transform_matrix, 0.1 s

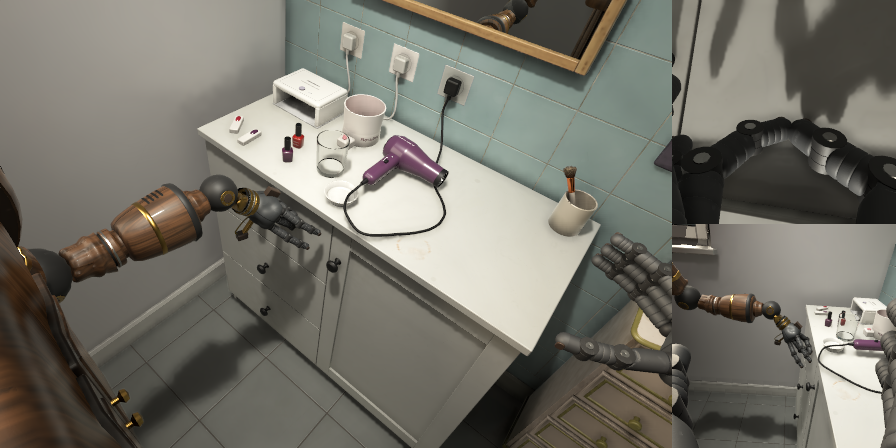R 608 -204 1124, -15 99 1, 98 15 14, 126, tips 0 -75 145, 23 74 147, 0 74 147, -23 74 147. L 648 380 756, 75 -17 -64, 23 97 0, 0, tips 0 12 139, 23 -74 147, 0 -2 142, -23 -74 146. Camera 174 -181 1503, 52 47 -72, 73 -68 9
right matrix: -0.136 0.979 -0.154 0.608 -0.031 0.151 0.988 -0.204 0.990 0.139 0.010 1.124; gripper: 0.126; thumb: 0.000 -0.075 0.145; index: 0.023 0.074 0.147; middle: 0.000 0.074 0.147; ring: -0.023 0.074 0.147
left matrix: -0.626 0.226 0.747 0.648 0.146 0.974 -0.172 0.380 -0.766 0.001 -0.642 0.756; gripper: 0.000; thumb: 0.000 0.012 0.139; index: 0.023 -0.074 0.147; middle: 0.000 -0.002 0.142; ring: -0.023 -0.074 0.146

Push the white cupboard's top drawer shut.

right matrix: -0.135 0.979 -0.155 0.609 -0.031 0.153 0.988 -0.203 0.990 0.139 0.010 1.125
left matrix: -0.625 0.225 0.747 0.648 0.145 0.974 -0.171 0.381 -0.767 0.001 -0.642 0.756; gripper: 0.011; thumb: 0.000 0.019 0.142; index: 0.023 -0.079 0.144; middle: 0.000 -0.007 0.145; ring: -0.023 -0.079 0.144
